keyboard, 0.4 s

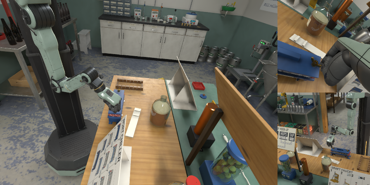R -97 636 636, 0 100 0, 96 0 -27, 0, tips 27 52 97, 23 58 149, 8 52 89, -13 48 80. Base. Camera 757, 6 61 79, 100 -9 0

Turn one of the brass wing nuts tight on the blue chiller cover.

> a16 f1 w25
